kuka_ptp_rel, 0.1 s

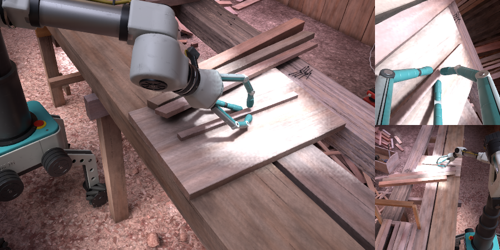R joints -23 28 38 82 73 -38 11, 375 -705 736, 79 -12 -60, 17 -90 40, 20, tips 0 -17 198, 11 6 197, -16 10 199. Torso joints 458. Camera -154 -1077 1203, 53 56 -64, 76 -65 5

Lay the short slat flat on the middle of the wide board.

GRIP(27.8)
SET_thumb({thumb_x 0.0, thumb_y -3.1, thumb_z -0.1})
SET_index({index_x 3.0, index_y 1.7, index_z 0.5})
SET_middle({middle_x -1.3, middle_y 1.6, middle_z 0.3})
